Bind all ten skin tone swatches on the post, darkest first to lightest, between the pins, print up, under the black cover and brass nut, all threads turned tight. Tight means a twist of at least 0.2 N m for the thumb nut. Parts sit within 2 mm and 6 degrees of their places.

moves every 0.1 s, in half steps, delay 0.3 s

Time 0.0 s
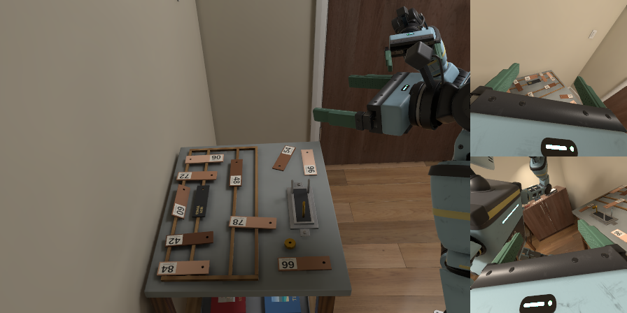C539 R605624486479516404405519524110e668673534 L529585390424520562563498577110e565634307

hold
B501499501
B504496503
B508492505
B512487507
B515483510
B518479513
B522476515
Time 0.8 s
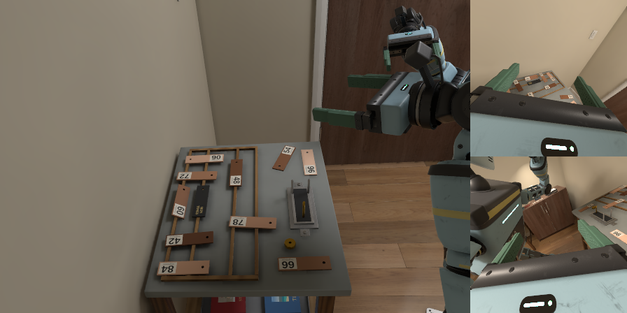C539 R603624487480516403405519523110e666673536 L528585390424520562563498578110e565634309

B525473516
B528470518
B530468520
B532466522
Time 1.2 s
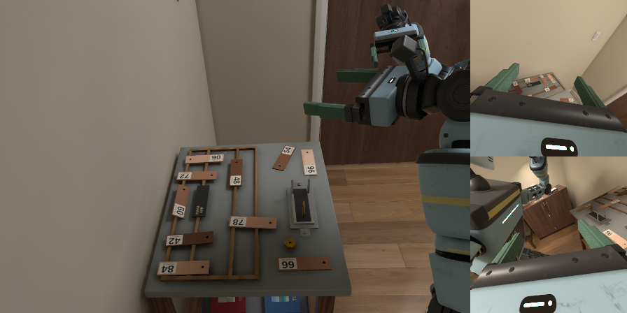C539 R596624495483516403404519520110e657673546 L525585396422520559560498580110e564634316

B534465522
B535463523
B535463523
B535462523
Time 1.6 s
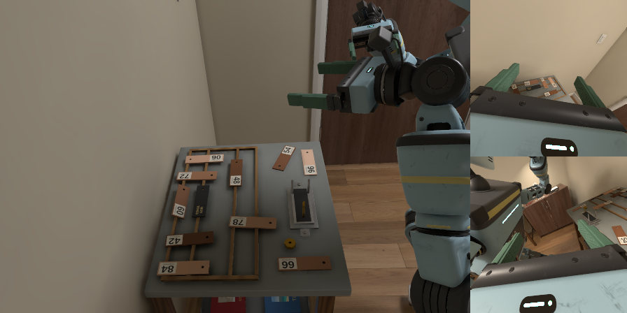C539 R584624508489516402403519514110e641673562 L518585405418520554555498583110e563634327

B535463523
B534464523
B533465522
B532466521
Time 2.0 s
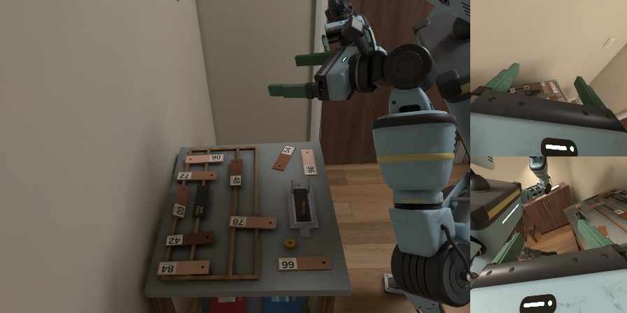C539 R568624522496516401402519507110e622673580 L510585414415520549549498587110e560634340

B530468520
B527471518
B524474516
B521477514
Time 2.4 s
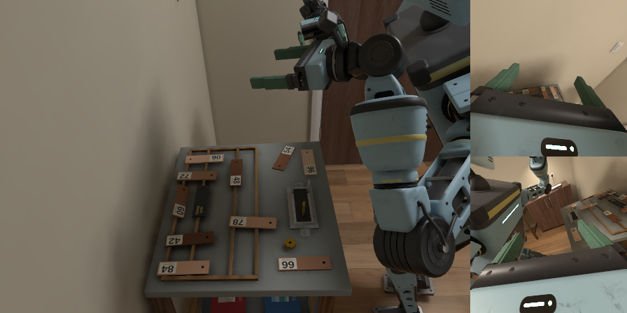C539 R552624534502516401402519501110e602673596 L501585423412520543543498590110e556634351

B518480512
B515484510
B511488508
B507492505
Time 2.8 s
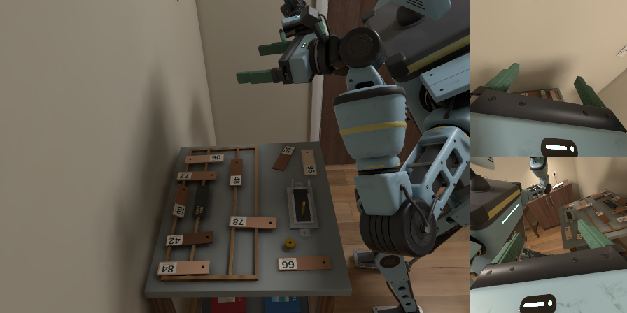C539 R540624543507516401402519496110e586673607 L494585429410520538539498592110e553634360

hold
hold
hold
hold
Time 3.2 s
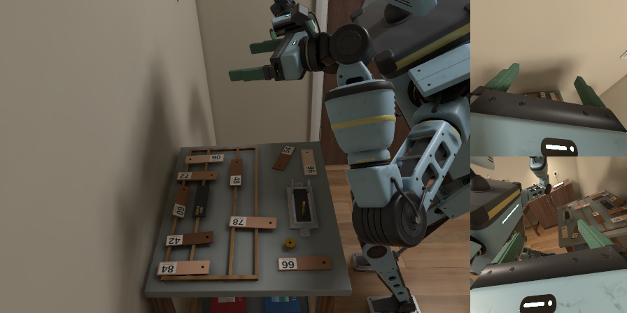C539 R533624546510516402402519493110e579673611 L491585432409520536536498593110e551634364

hold
L490512496500498496460
L480528490500494492460
L464552483500490488460
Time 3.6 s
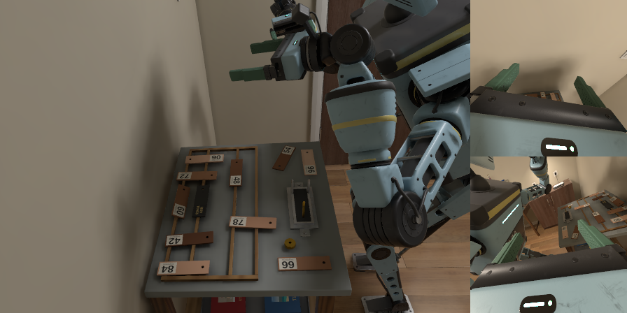C539 R534624546510516402402519493110e579673611 L491585431409520536536498593110e551634364

L451570477500488484460
L447584473500486480469
L449588469500486478500
L455590467498484480500
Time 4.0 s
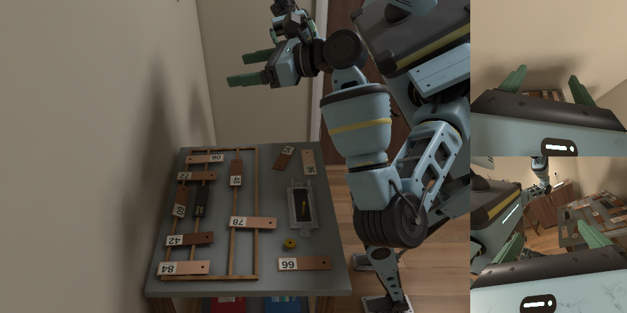C539 R534624546510516402402519493110e579673612 L487591430409525532532496595077e552636364

L459592465498484480500
L465596465498484480500
L469596463496484482500
L475596461494486482500
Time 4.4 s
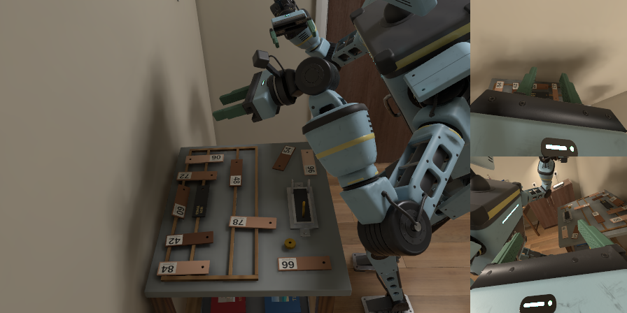C539 R534624546510516402402519493110e579673612 L476610423411539523521493597046e555642364

L479598458494486482500
L485596458494486484500
L491592458494488484500
L495578462494490486500
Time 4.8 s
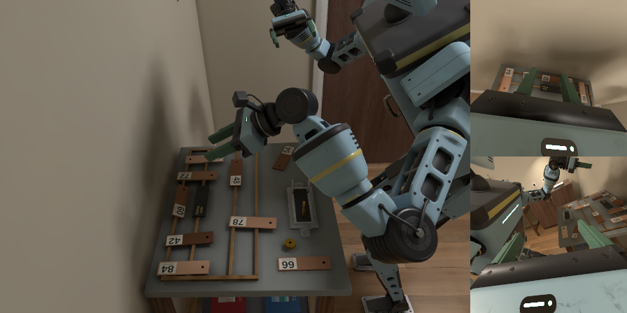C539 R534624546510516402402519493110e579673612 L469630415415552511509493599046e558647364

L497564470494490490500
L500546478496492492500
L500530486498496494500
L500514494
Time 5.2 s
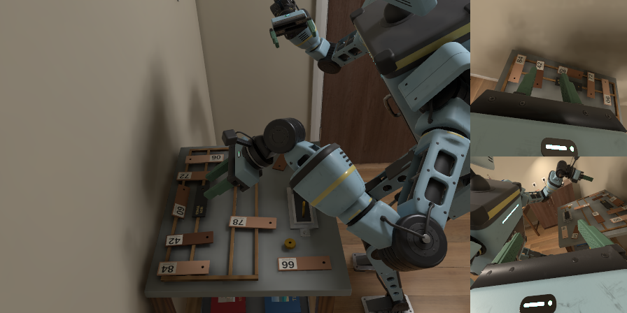C539 R534624546510516402402519493110e579673612 L466650406421561501500497600046e563651363

L500504498
hold
hold
hold
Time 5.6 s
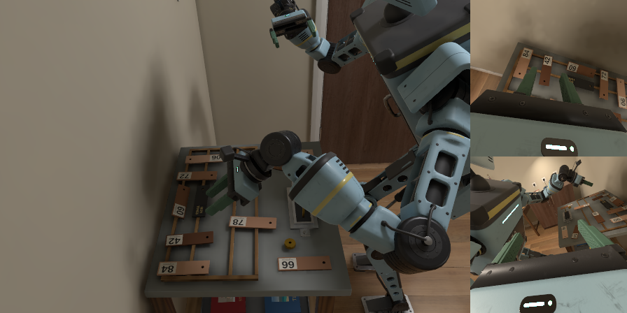C539 R534624546510516402402519493110e579673612 L466657403424564497496500600046e565652362

L494514502
L486530502
L474554503
L466568501498502500500
L468570503
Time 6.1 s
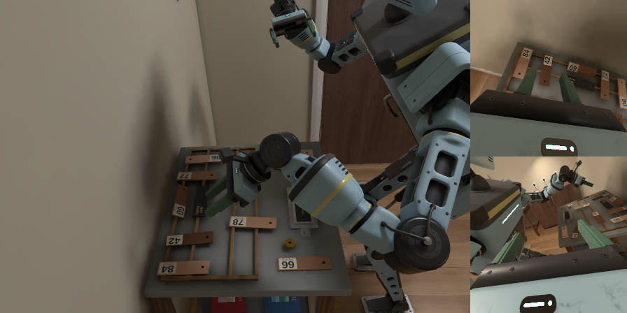C539 R534624546510516402402519493110e579673612 L465659403424565497496500600046e565653363

L474560503500502500500
L480542502
L486528500
hold
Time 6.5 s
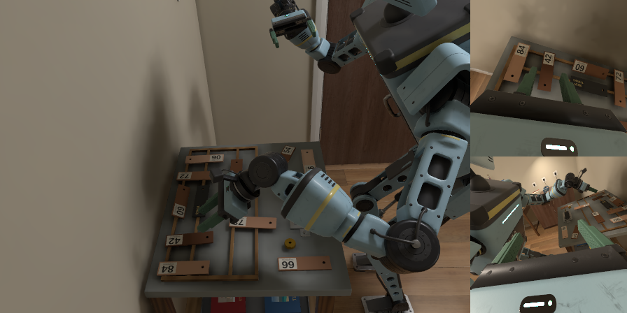C539 R534624546510516402402519493110e579673612 L459671403424565498497500600046e564658366

L500504500
hold
hold
hold
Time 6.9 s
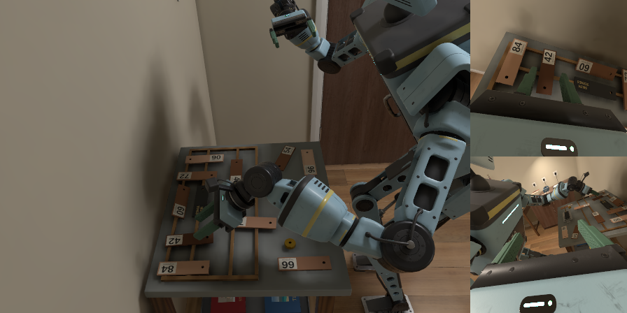C539 R534624546510516402402519493110e579673612 L456678404424565498498500600046e563661368

L500510500
L500520500
L500530500500498500500e506506500
L500530500
L500526500
L500520500500498500500
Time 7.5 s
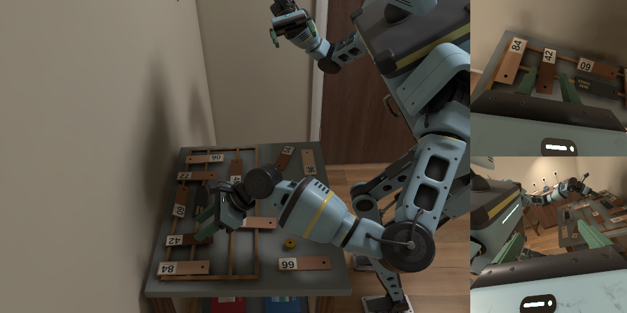C539 R534624546510516402402519493110e579673612 L456680404424565498498500600046e564662369

hold
L500504502
hold
hold
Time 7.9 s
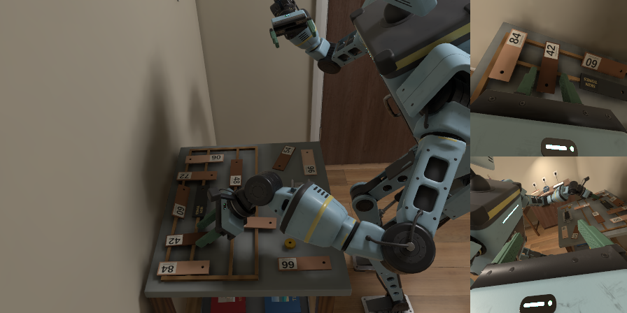C539 R534624546510516402402519493110e579673612 L456685404424565497496500600046e565663369

hold
L500500500500500500460
L500500500500500500460
L500500500500500500462
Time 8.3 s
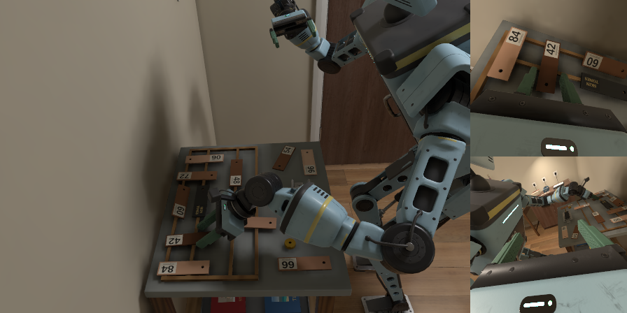C539 R534624546510516402402519493110e579673612 L456686404424565497496500600046e565663369

hold
L502492500500502500500
L504480500500506500500
L510474500500514502500
L520476500500526500500
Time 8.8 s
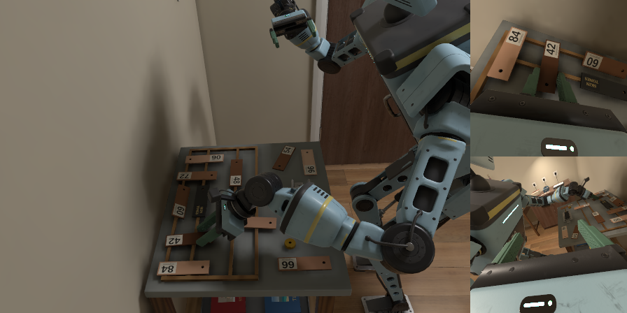C539 R534624546510516402402519493110e579673612 L456686404424565497496500600035e565663369

L526480501500534500500
L528482501502536500500
L530486503502536500500
L530486503500536500500
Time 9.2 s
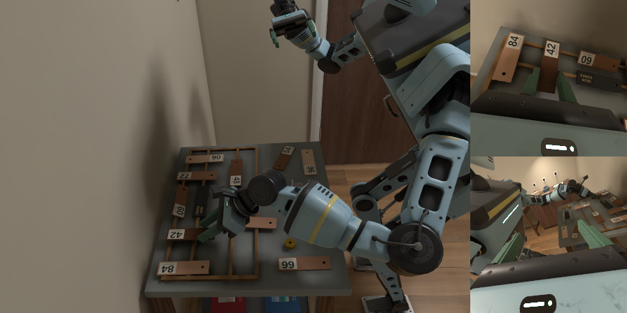C539 R534624546510516402402519493110e579673612 L459681404424565505507500600035e567659365

L530486501500536500500
L530486501500538500500
L532486501502538500500
L532486501502536500500
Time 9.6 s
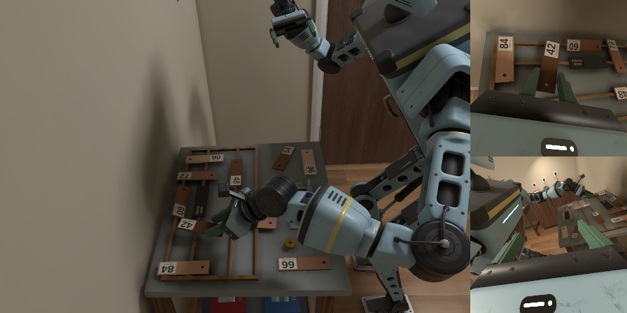C539 R534624546510516402402519493110e579673612 L465678405428565525533500594035e573651357

L532486499500536500500
L532486501500538500500
L532486501500538500500
L534486501500536500500
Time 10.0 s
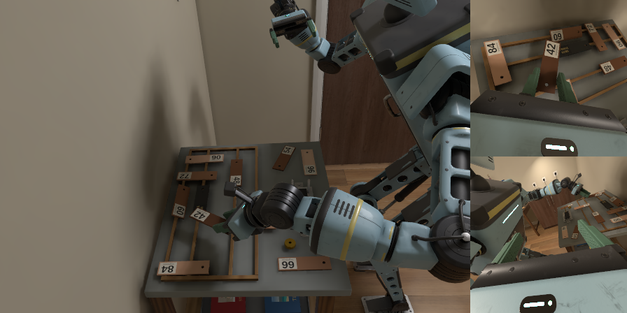C539 R534624546510516402402519493110e579673612 L472675405437564544557500582035e578643353

L534486501500536500500
L534486501500538500500
L534486499500538500500
L534486499502538500500
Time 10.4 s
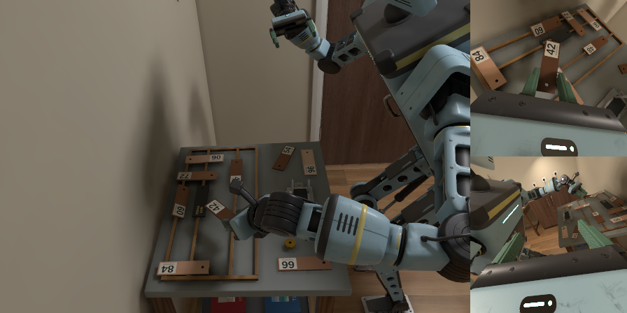C539 R534624546510516402402519493110e579673612 L479672405452565559577500563035e579641352

L534486499502538500500
L534486499500536500500
L534486497498536500500
L534486497500536500500
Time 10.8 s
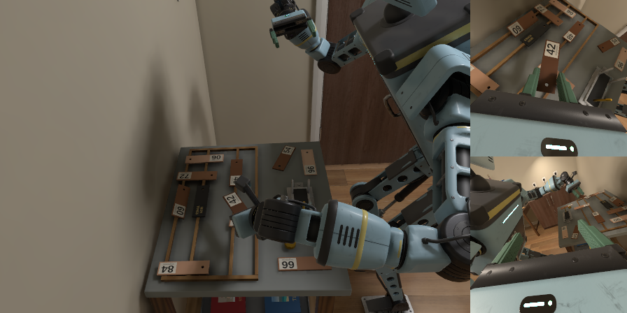C539 R534624546510516402402519493110e579673612 L486669405470564570592500539035e578642352

L532488497500532498500
L526492497500526498500
L518492500500520500500
L514494500500516500500
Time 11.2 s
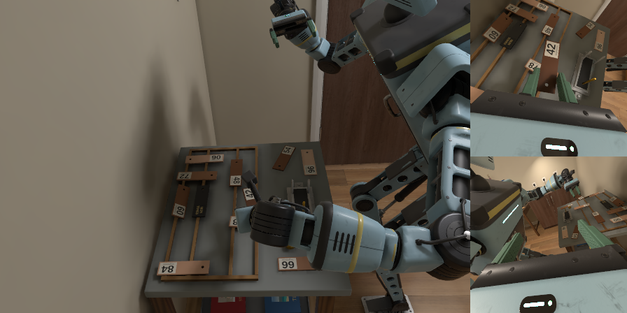C539 R534624546510516402402519493110e579673612 L494666404490564576599501513035e575643354

L510496498500510500500
hold
hold
hold
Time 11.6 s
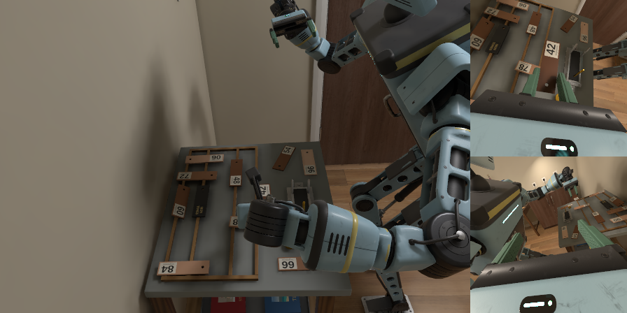C539 R534624546510516402402519493110e579673612 L498664404502564577600500497035e572643355

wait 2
L510502508
L524502517502500500500
L543504529506500500500
L557506537510500500500e553466475
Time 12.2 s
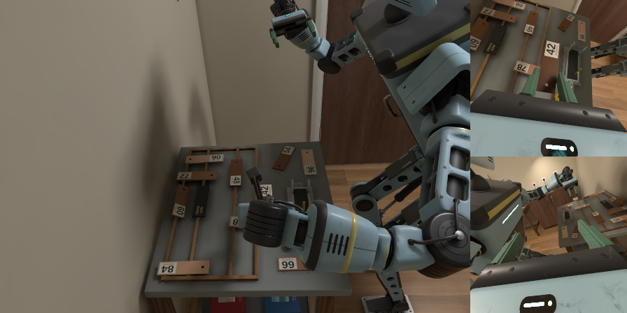C539 R534624546510516402402519493110e579673612 L499664404504564577600500495035e572643355

L565506543510500500500
L565506543510500500500
L557508539508502500500
L547508531506502500500
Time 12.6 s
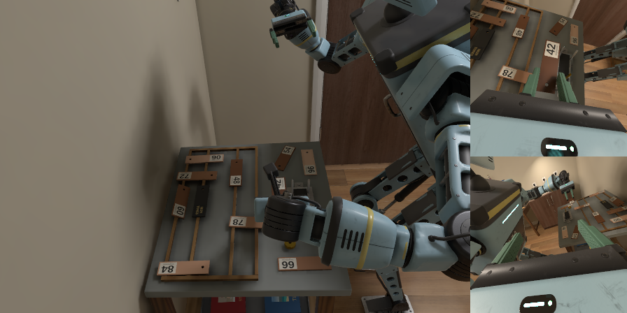C539 R534624546510516402402519493110e579673612 L509665411504561579600500495035e580639351

L530508519504500500500
L518508510
L508508504502500500500
L502506502
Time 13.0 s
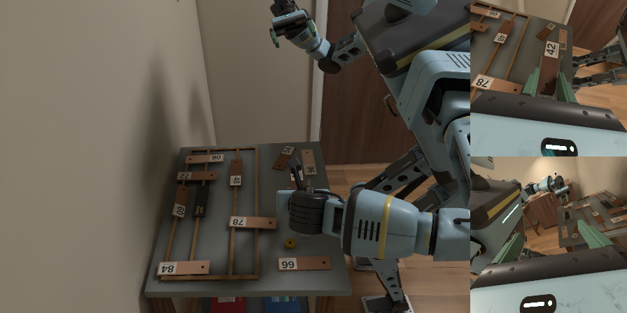C539 R534624546510516402402519493110e579673612 L520667419505557582600500494035e589627347

hold
hold
hold
hold
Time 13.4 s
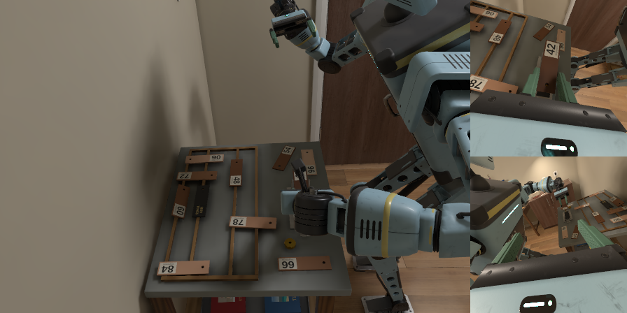C539 R534624546510516402402519493110e579673612 L522668420504556583600500494035e590622347

hold
L502502502
L504504504
L504506506
L502508504
L502512502
L500512500
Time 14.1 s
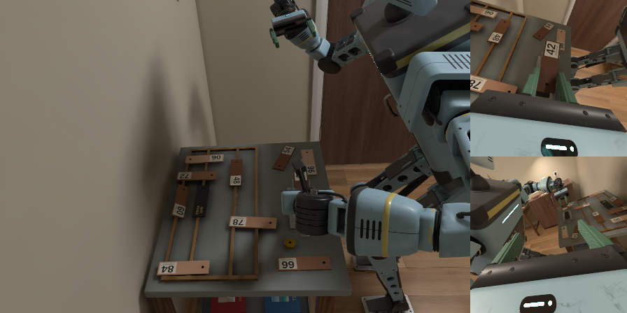C539 R534624546510516402402519493110e579673612 L522669420504556583600501494035e590622347

L500512498
L500512498
L500512500
L500512500496500498500
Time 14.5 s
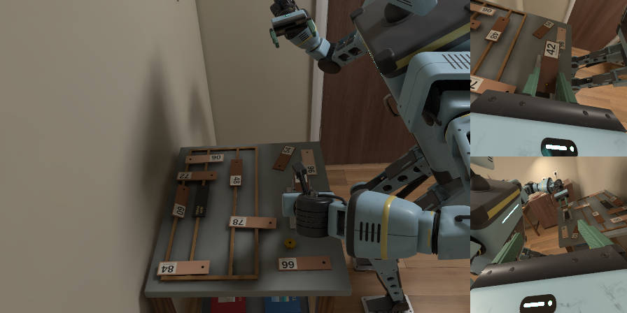C539 R534624546510516402402519493110e579673612 L523671421504556583600500494035e590624347

L500512500490500498500
L500514502484500500500
L500514502482500502500
L500512502488500502500
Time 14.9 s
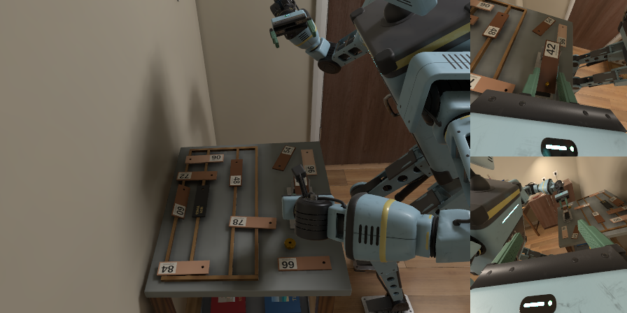C539 R534624546510516402402519493110e579673612 L523674420505557582600500494035e590626347

L500512500
L500512500
L500512500
L500512500
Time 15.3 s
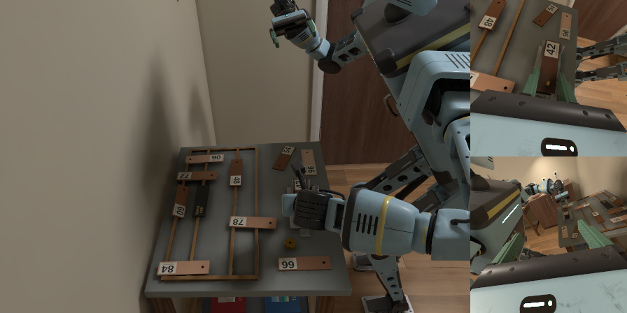C539 R534624546510516402402519493110e579673612 L523677421504565576600500495035e589628347

L500512500
L500512500
L500512500
L500510500
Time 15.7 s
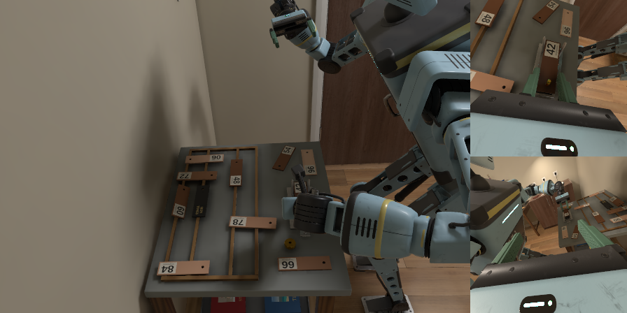C539 R534624546510516402402519493110e579673612 L523679421504565576600500495035e589629347

L500510500
L500512500
L500512500
L500510500
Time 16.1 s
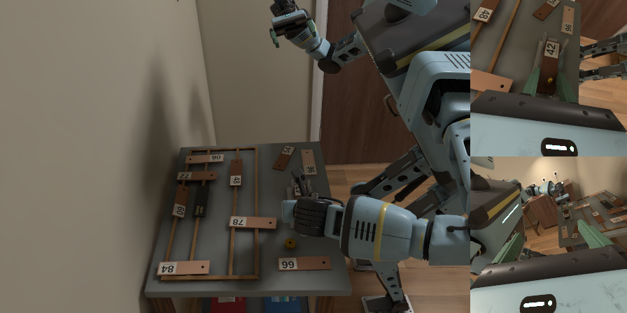C539 R534624546510516402402519493110e579673612 L523681421504565576600500495035e589631348

L500510500
L500508500
hold
hold
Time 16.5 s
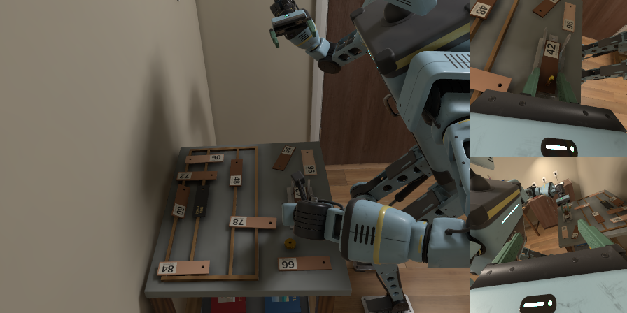C539 R534624546510516402402519493110e579673612 L523684421504565576600500495035e589633348

L500502500500500500511
hold
hold
hold
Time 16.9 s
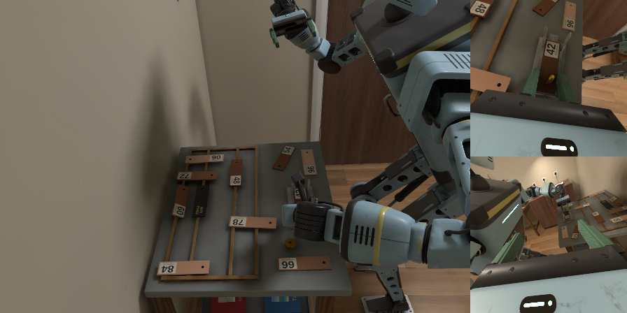C539 R534624546510516402402519493110e579673612 L523685421504565576600500495036e589633348

L500492500
L500476500
L496454504498496500500
L490434508498486500500
L484434514496476500500
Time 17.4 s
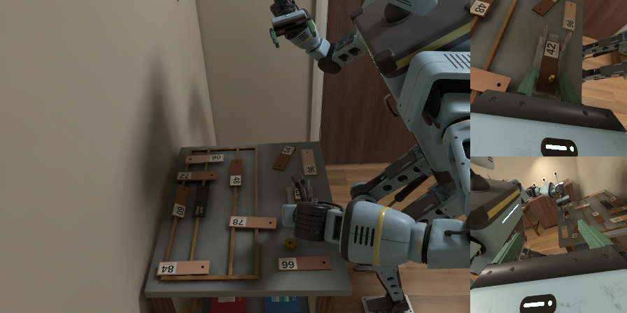C539 R534624546510516402402519493110e579673612 L523684421504565576600500495046e589633348

L478458518494468498500
L474482521496462498500
L472494521496460498500
L474496523494462498500
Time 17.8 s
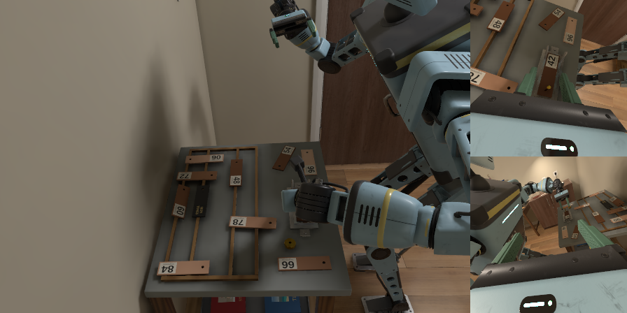C539 R534624546510516402402519493110e579673612 L521672423497567574600500504046e590622347

L476496523494462498500
L476496521494462498500
L476496521496462498500
L476496523496460496500
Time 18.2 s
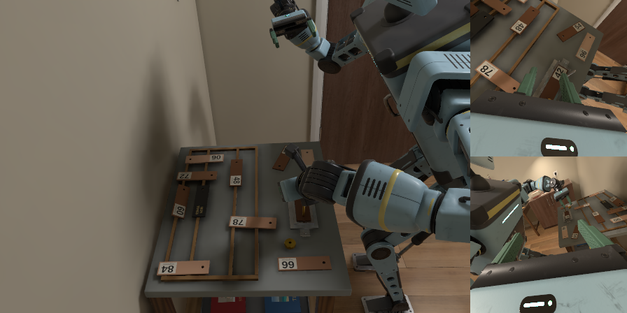C539 R534624546510516402402519493110e579673612 L515670427478570568595500532046e590619346

L476496521494460496500
L476496521494460496500
L476496519496462496500
L478496518496462494500
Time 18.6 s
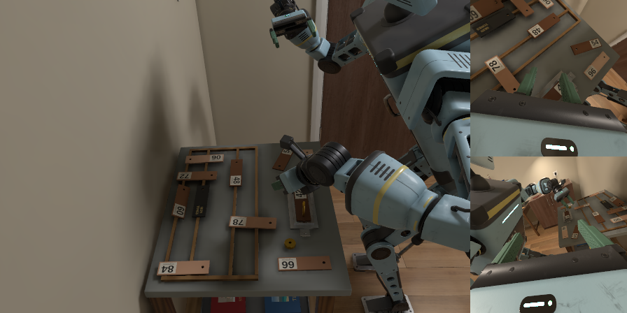C539 R534624546510516402402519493110e579673612 L510669432461573556582500557046e588631348

L478498518496460494500
L478498520496460496500
L480500520496462496500
L480500518498462494500
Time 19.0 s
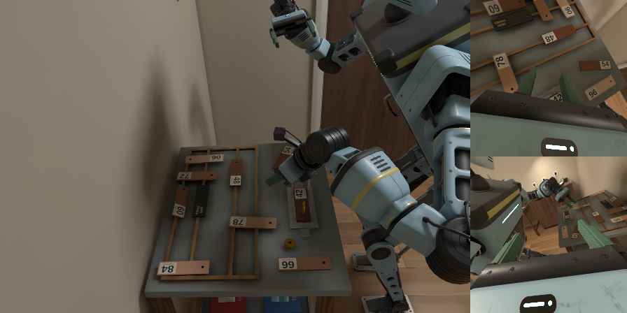C539 R534624546510516402402519493110e579673612 L505668436449576540562500578046e578647354

L480500518498460494500
L482502518498460494500
L482502520498462494500e437508553
L482504518498462492500e437486543
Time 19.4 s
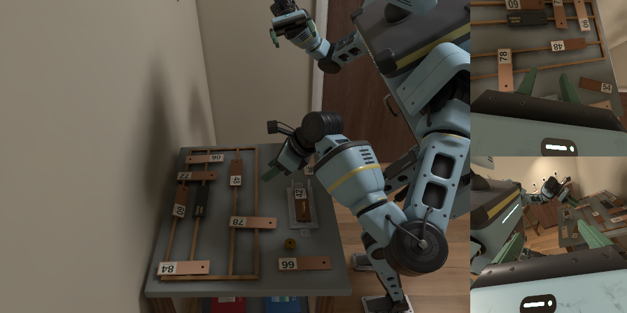C539 R534624546510516402402519493110e579672612 L501668440443579523536500593046e565658366

L482504518498462492500e439474539
L484504518500462494500e445472537
L484504518500462494500e447470537
L484504518500462494500e449468539
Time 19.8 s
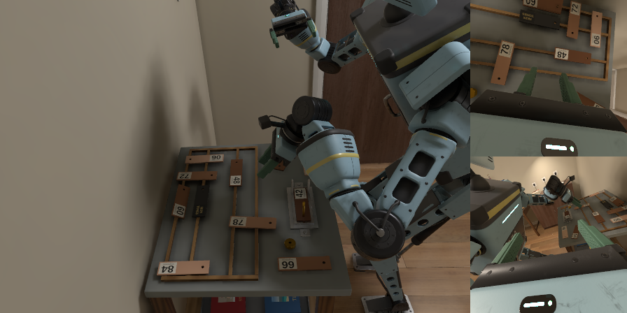C539 R534624546510516402402519493110e579673612 L497668444443582505508500600046e551660377

L484504520500462494500e453466539
L484506520502462494500e457460535
L484508518502460494500e459450531
L486508518502460494500e461448535
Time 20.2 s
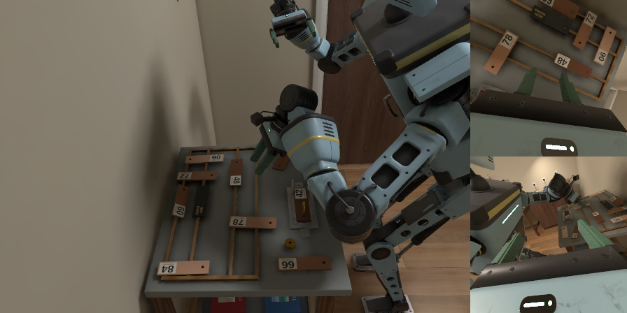C539 R534624546510516402402519493110e579673612 L493669448447584489479500598046e540654386

L486506520504462496500e467452535
L486508522504462496500e471460537
L486510520504462496500e475468539
L486510522504462496500e477476541
